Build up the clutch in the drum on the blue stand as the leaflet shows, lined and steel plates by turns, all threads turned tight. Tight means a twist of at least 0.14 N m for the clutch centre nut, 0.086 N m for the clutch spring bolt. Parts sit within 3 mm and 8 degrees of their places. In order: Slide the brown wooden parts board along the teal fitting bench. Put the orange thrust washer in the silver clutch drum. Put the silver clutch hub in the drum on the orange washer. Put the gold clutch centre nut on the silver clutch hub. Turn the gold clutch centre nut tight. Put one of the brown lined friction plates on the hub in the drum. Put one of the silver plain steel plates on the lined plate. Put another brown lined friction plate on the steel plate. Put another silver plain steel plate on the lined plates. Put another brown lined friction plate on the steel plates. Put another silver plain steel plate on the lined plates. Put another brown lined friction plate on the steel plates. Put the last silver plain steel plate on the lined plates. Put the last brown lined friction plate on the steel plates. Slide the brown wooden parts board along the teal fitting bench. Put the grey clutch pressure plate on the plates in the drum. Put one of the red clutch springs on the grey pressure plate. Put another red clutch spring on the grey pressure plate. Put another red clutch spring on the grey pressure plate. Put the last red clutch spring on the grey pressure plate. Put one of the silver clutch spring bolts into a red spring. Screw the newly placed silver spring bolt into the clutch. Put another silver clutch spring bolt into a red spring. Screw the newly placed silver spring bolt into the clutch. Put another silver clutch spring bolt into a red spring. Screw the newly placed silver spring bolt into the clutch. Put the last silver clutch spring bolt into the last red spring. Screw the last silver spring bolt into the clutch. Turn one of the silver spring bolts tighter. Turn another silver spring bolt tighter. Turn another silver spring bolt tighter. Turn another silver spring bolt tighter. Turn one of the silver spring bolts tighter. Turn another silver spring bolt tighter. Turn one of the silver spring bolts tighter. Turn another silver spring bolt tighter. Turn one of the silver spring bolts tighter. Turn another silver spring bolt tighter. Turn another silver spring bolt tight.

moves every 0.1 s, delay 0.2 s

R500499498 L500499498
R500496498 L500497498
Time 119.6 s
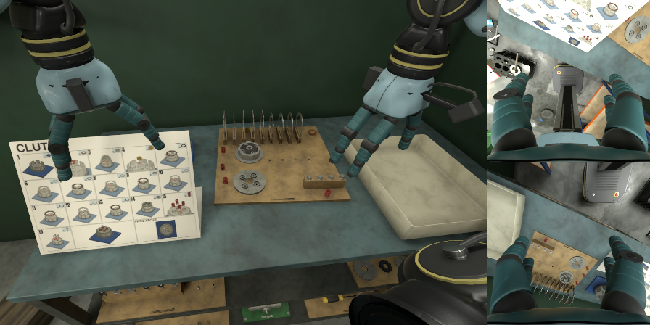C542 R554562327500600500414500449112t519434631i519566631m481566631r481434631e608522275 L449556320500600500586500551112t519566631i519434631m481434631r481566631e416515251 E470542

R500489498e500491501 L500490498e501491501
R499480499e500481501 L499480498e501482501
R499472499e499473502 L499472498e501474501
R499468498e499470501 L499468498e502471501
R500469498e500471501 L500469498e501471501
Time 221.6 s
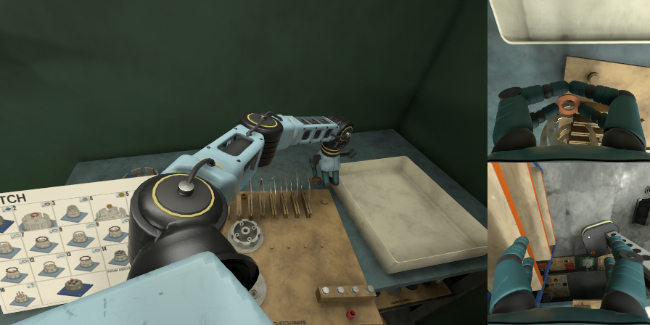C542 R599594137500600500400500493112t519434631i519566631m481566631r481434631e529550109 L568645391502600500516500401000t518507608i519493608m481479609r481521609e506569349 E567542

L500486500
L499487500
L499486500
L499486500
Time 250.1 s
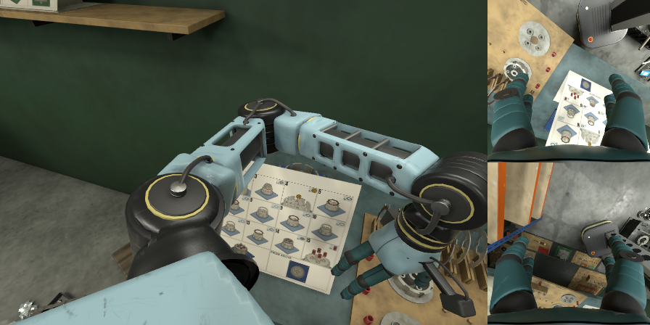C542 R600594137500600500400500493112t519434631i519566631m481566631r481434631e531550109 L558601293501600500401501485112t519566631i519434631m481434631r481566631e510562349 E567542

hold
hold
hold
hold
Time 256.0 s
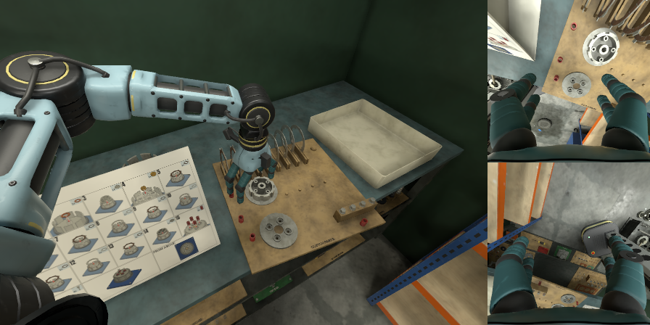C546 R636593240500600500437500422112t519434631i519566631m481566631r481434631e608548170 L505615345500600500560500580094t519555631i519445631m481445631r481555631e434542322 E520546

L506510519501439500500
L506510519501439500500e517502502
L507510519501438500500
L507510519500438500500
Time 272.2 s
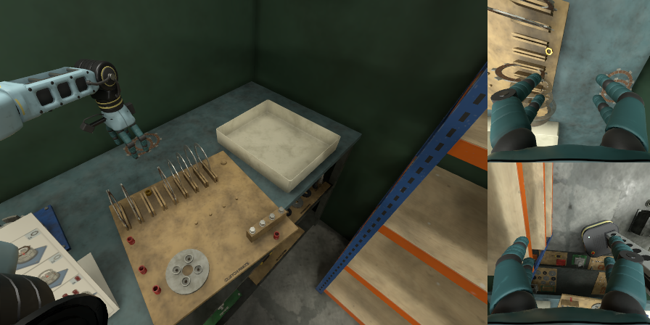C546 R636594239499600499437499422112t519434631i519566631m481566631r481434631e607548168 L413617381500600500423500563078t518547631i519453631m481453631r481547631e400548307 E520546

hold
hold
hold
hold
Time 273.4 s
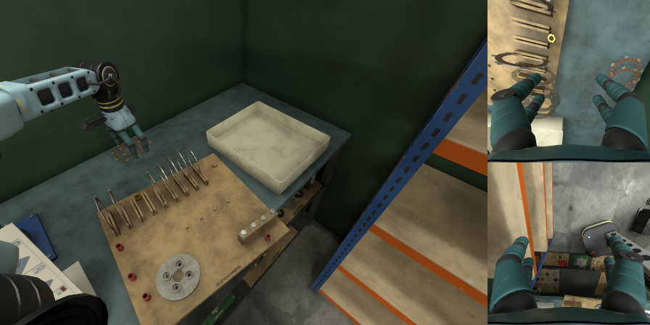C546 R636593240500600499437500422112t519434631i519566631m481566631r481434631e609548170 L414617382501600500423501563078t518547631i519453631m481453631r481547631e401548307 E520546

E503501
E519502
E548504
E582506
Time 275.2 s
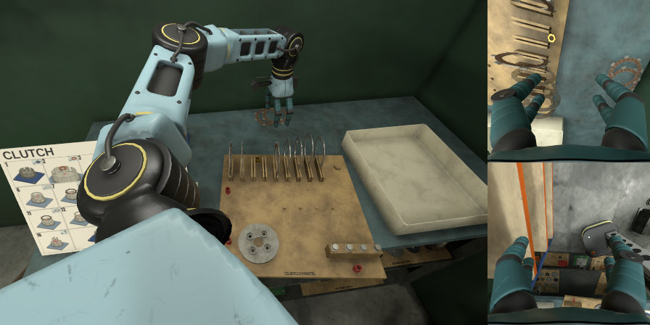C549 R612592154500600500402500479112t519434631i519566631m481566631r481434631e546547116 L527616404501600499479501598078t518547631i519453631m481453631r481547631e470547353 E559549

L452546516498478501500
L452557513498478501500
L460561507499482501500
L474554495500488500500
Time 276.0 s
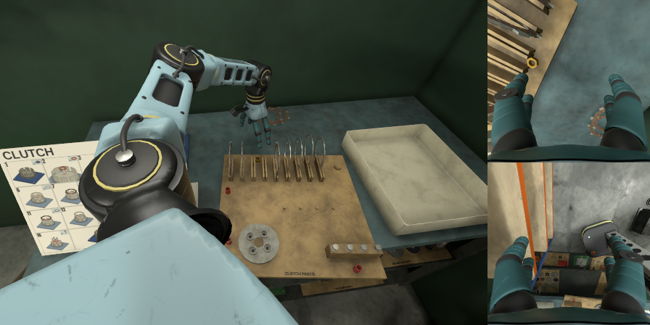C549 R612592154500600500402500479112t519434631i519566631m481566631r481434631e546547116 L508643406500600497451503587112t518566631i519434631m481434631r481566631e465556353 E559549

hold
hold
hold
L499500499
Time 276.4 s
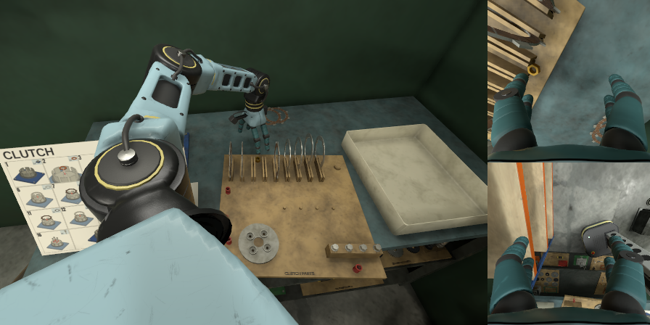C549 R612592154500600500402500479112t519434631i519566631m481566631r481434631e546547116 L508645405500600496450503587112t518566631i519434631m481434631r481566631e465556353 E559549

L499502499
L499504499
L499506500
L499507500
L499508500
L499507499
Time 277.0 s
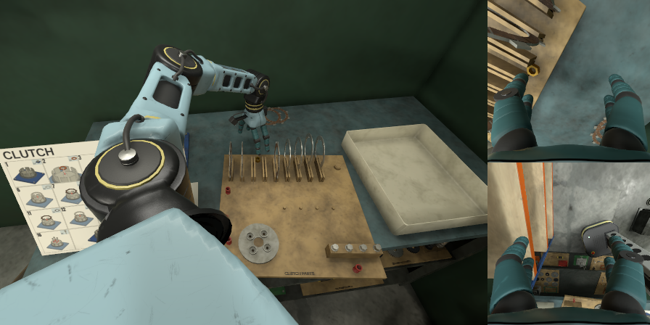C549 R612592154500600500402500479112t519434631i519566631m481566631r481434631e546547116 L508646405500600496450503587112t518566631i519434631m481434631r481566631e466557353 E559549

L500507499
L500507499
L500507499
L499507500
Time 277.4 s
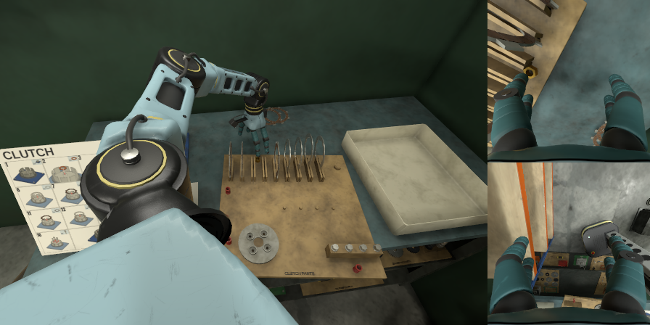C549 R612592154500600500402500479112t519434631i519566631m481566631r481434631e546547116 L508649405500600496450503587112t518566631i519434631m481434631r481566631e467558353 E559549

L499506500
L499506500
L499506499
L499506499
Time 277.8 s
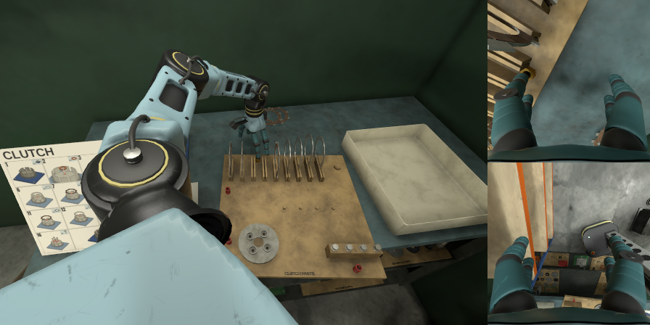C549 R612592154500600500402500479112t519434631i519566631m481566631r481434631e546547116 L508651405500600496450503587112t518566631i519434631m481434631r481566631e468559353 E559549

hold
L499499499
hold
L500499500i500502501
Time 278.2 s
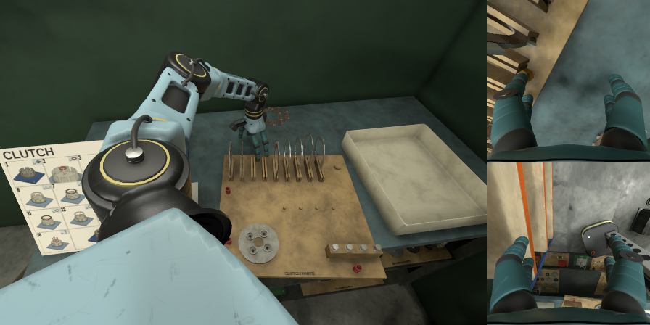C549 R612592154500600500402500479112t519434631i519566631m481566631r481434631e546547116 L508653405500600496450504587112t518566631i519433631m481434631r481566631e469560353 E559549

hold
hold
hold
hold
L499499502
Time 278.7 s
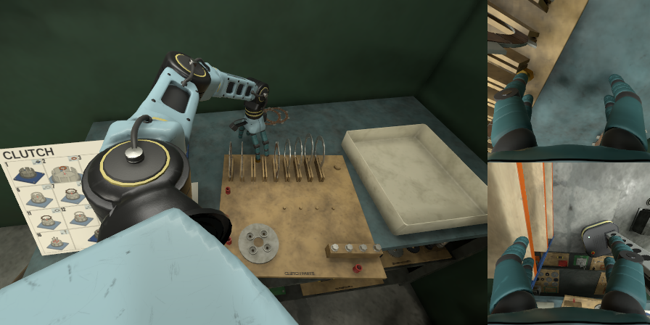C549 R612592154500600500402500479112t519434631i519566631m481566631r481434631e546547116 L508652405500600496450503587112t518566631i519433631m481434631r481566631e469560353 E559549

L499499504
L500499506
L500499508
L500499509
L499499509
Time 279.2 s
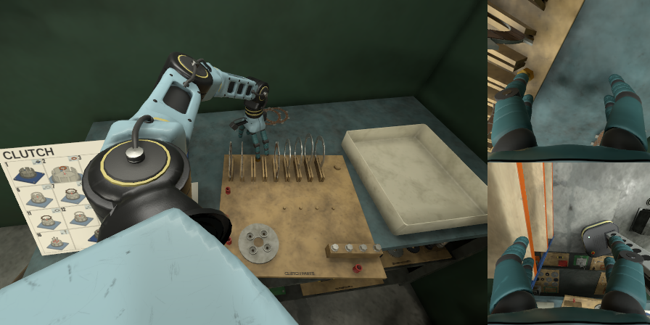C549 R612592154500600500402500479112t519434631i519566631m481566631r481434631e546547116 L508652406500600496450504587112t518566631i519434631m481434631r481566631e470561353 E559549

L499499509i500500499
L499499508
hold
L500500503
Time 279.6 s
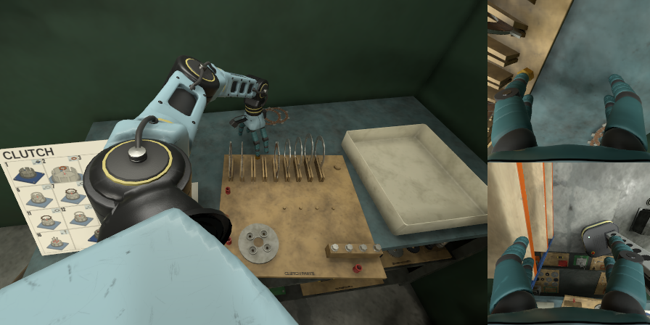C549 R612592154500600500402500479112t519434631i519566631m481566631r481434631e546547116 L508652409500600496450504587112t518566631i519434631m481434631r481566631e473562353 E559549

Li500500501
Li500500501
hold
hold
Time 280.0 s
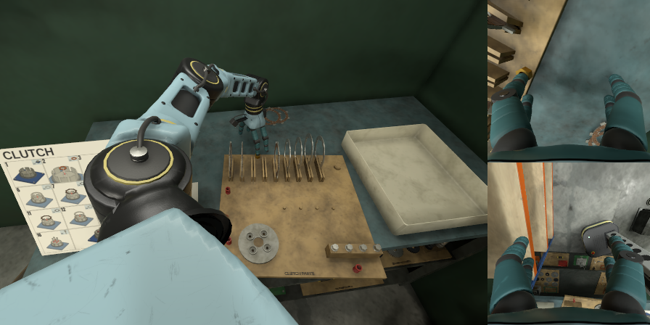C549 R612592154500600500402500479112t519434631i519566631m481566631r481434631e546547116 L508652410500600496450504587112t518566631i519433631m481434631r481566631e475563352 E559549

hold
hold
L499500500
Li500502500
hold
L499500500
Li500502501
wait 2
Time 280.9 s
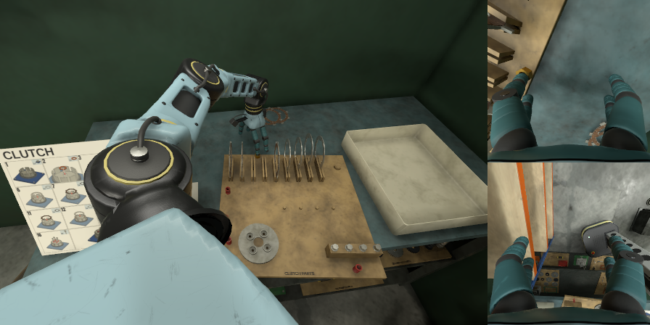C549 R612592154500600500402500479112t519434631i519566631m481566631r481434631e546547116 L508652410500600496450504587112t518566631i519434631m481434631r481566631e475563352 E559549

hold
L500490502
L500477503t500494500i500501500m500506500r500494500
L499458504t500488500m500512500r500488500
L499443502501498500500i500499500r500488500
L501438494502488500500t500489500m500511500r500489500
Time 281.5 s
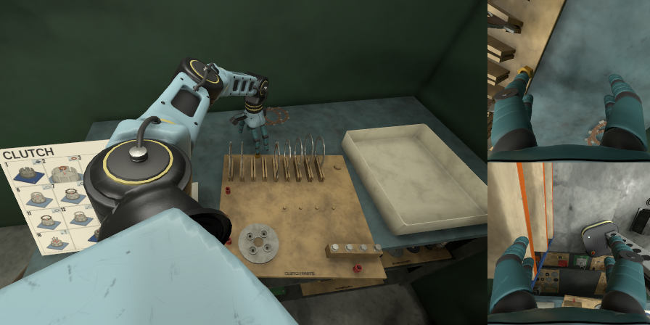C549 R612592154500600500402500479112t519434631i519566631m481566631r481434631e546547116 L508649411500600496450503587112t518563632i519435631m481436631r481564631e473560353 E559549

L503441486503475500500t500489500m500511500r500489500
L505458479504462500500t500489500m500511500r500489500
L507476475505452499500t500489500m500511500r500489500
L508492472505447498500t500489500m500511500r500489500
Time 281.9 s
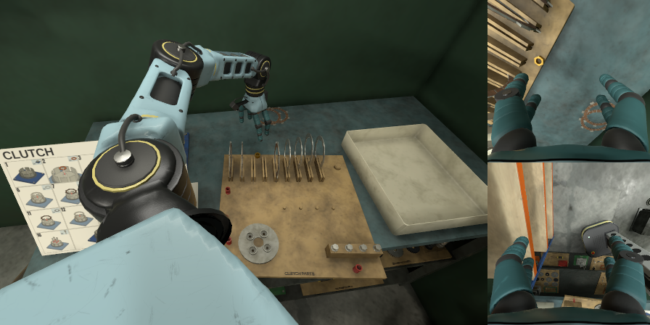C549 R612592154500600500402500479112t519434631i519566631m481566631r481434631e546547116 L509631410501600499438501579098t518548632i519434631m481450632r481550631e462552352 E559549

L508504472506446497500t500489500m500511500r500489500
L507522475505453497500t500489500m500511500r500489500
L505538480504463497500t500488500m500512500r500488500
L503544486502476498500t500489500m500512500r500488500
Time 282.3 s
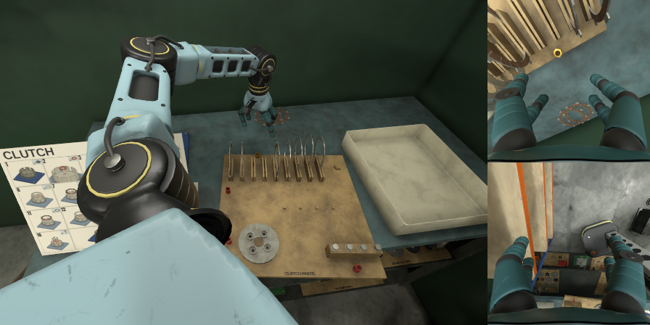C549 R612592154500600500402499479112t519434631i519566631m481566631r481434631e546547116 L511628402501600506406499535085t518535632i519434631m481462632r481538631e454552351 E559549

L501539492t500494500m500511500r500489500e510504503
L500526496t500496500m500506500r500494500e510501503
Lt500496499i500506502m500505499r500495499
Lt500486495i500524504m500519493r500481493
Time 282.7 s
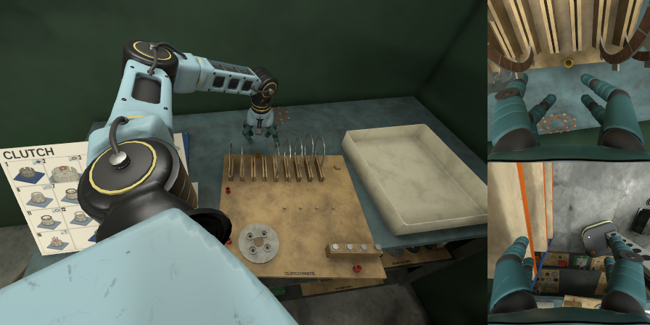C549 R612592154500600500402500479112t519434631i519566631m481566631r481434631e546547116 L513641398500600509400499509075t518524632i519433631m481475632r481525632e457554351 E559549

Lt500476489i500545502m500534483r500466483
Lt500503500i500506498m500499500r500502500
Lt500511504i500498496m500488504r500512504
Li500494496r500516506
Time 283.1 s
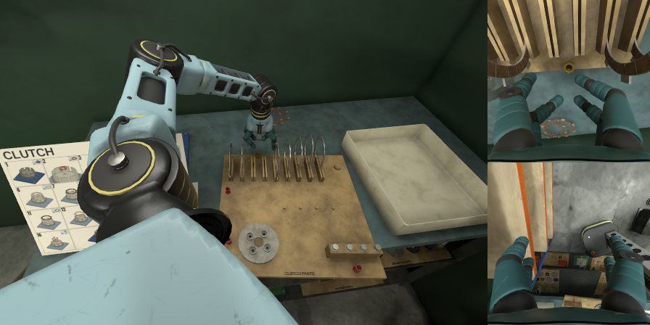C549 R612592154500600500402500479112t519434631i519566631m481566631r481434631e546547116 L513643398501600509400500509031t518507625i519460636m481494625r481506625e458554352 E559549

Li500503497
Li500508499
Li500511500
Li500512500
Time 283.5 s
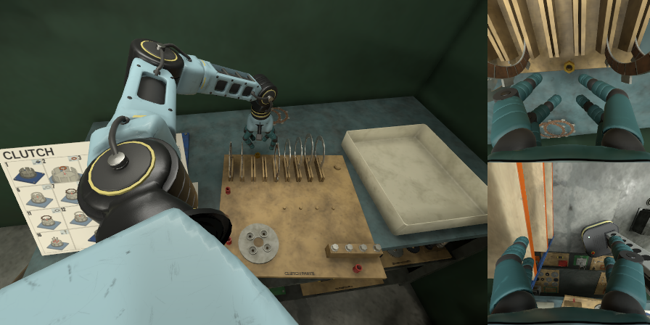C549 R612592154500600500402500479112t519434631i519566631m481566631r481434631e546547116 L513643398501600509400500509049t518522631i519456631m481479631r481521631e458554352 E559549

Li500512500
Li500512500
Lt500496499i500506499m500505499r500495499
Lt500486495i500520494m500521492r500479492
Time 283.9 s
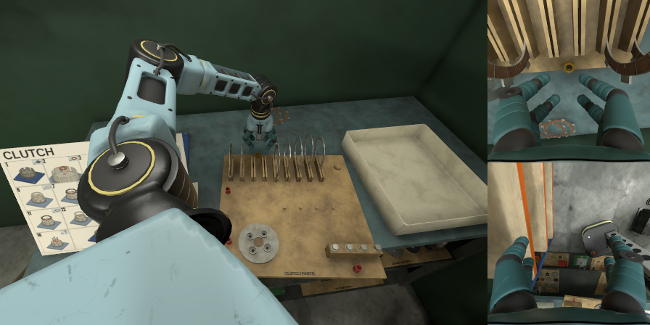C549 R612592154500600500402500479112t519434631i519566631m481566631r481434631e546547116 L513643398501600509400500509037t518522631i519468631m481478631r481522631e458554352 E559549

Lt500501500i500505500m500499500r500501500
Lt500504501
hold
L499500500i500498501
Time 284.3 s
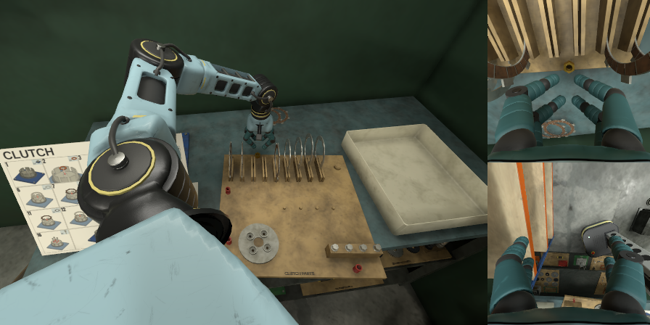C549 R612592154500600500402500479112t519434631i519566631m481566631r481434631e546547116 L513643398501600509400500509019t518516629i519481629m481487628r481513628e458554352 E559549

L499506503
L499513506
L499520505
L499523502500499499500
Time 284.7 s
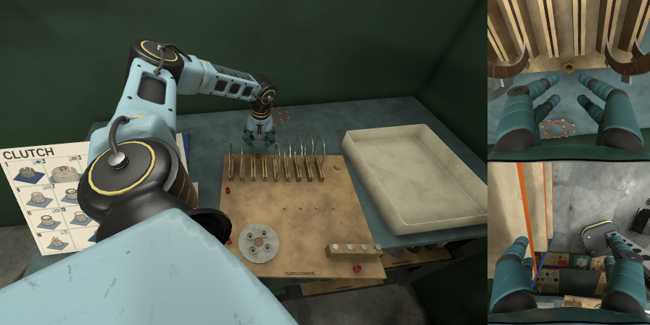C549 R612592154500600500402500479112t519434631i519566631m481566631r481434631e546547116 L513644398501600509400500509027t518522631i519478631m481478631r481522631e459554352 E559549

L499522498
L499518495
L499512495
hold
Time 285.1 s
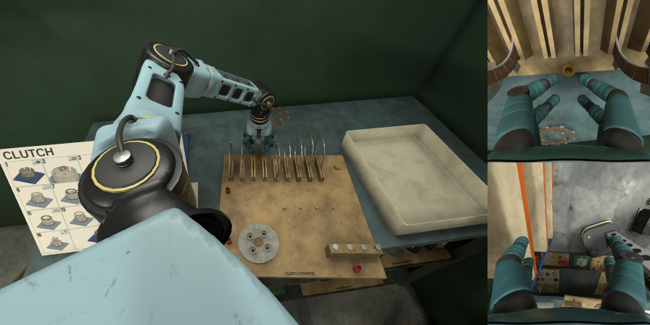C549 R612592154500600500402500479112t519434631i519566631m481566631r481434631e546547116 L513651399501600509400500508027t518522631i519478631m481478631r481522631e462556352 E559549

hold
hold
hold
Lt500495500i500505500m500504500r500496500
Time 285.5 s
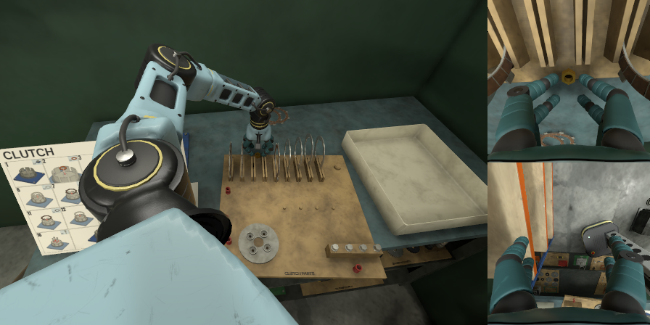C549 R612592154500600500402500479112t519434631i519566631m481566631r481434631e546547116 L512653398501600509400501508027t518522631i519478631m481478631r481522631e462556352 E559549

hold
Lr500496500
Lt500495500i500505500m500504500r500496500
Lt500495500i500505500m500504500r500496500
Lt500495500i500505500r500496500
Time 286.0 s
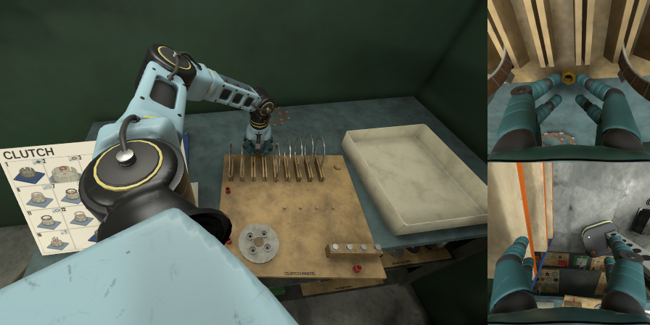C549 R612592154500600500402500479112t519434631i519566631m481566631r481434631e546547116 L512653398501600509400500508018t518517631i519483631m481482631r481518631e462556352 E559549

Lt500501500i500499500m500504501r500496501
Li500500499m500504500r500496500
Lt500501499m500504500r500496500
Lm500505500r500495500
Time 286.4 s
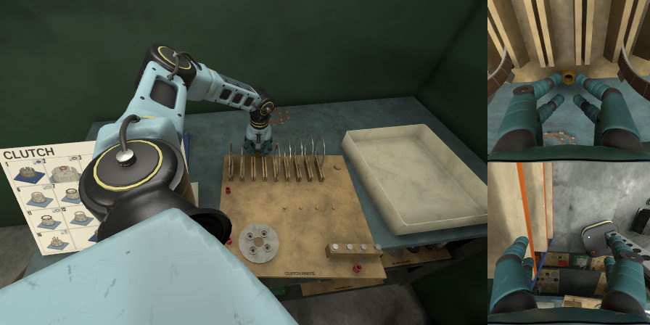C549 R612592154500600500402500479112t519434631i519566631m481566631r481434631e547547116 L513653398501600509400500508017t518516631i519483632m481486631r481514631e462556353 E559549

Lm500505500r500495500
Lr500495500
Lm500505500r500495500
Lm500501500r500499500
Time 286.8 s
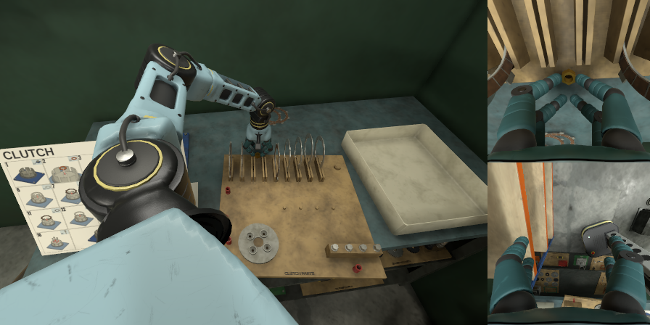C549 R612592154500600500402500479112t519434631i519566631m481566631r481434631e546547116 L512653398501600509400501508018t518517631i519483631m481492631r481508631e462556352 E559549

Lt500489496i500518493m500516491r500484491
Lt500478489i500533481m500530478r500470478
Lt500471483i500541471m500538467r500462467
Lm500537469
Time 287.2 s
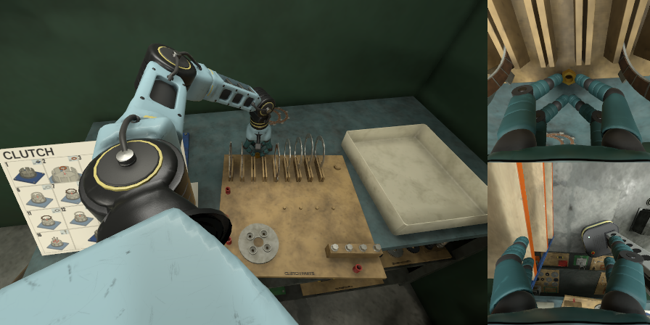C549 R612592154500600500402500479112t519434631i519566631m481566631r481434631e546547116 L512653398501600509400501508013t518515630i519485630m481495630r481505630e462556352 E559549

Lt500474485
Li500540471
hold
hold
L500489506
